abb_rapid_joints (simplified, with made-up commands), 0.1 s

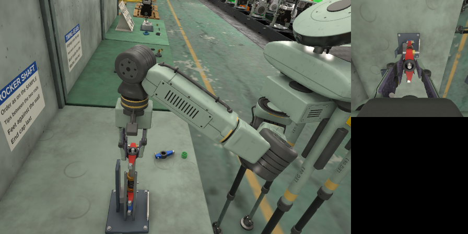R joints -51 110 69 80 -107 -113 67, 747 72 263, 0 0 -100, -97 24 0, 31. Torso joints 606. Base. Camera 833 528 689, -33 -77 -55, -94 31 13
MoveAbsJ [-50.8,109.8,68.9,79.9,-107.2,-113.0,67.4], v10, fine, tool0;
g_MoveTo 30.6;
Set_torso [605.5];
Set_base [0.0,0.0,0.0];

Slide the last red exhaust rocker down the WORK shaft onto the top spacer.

MoveAbsJ [-51.3,110.1,70.0,80.5,-107.9,-111.9,67.5], v50, fine, tool0;
g_MoveTo 0.0;
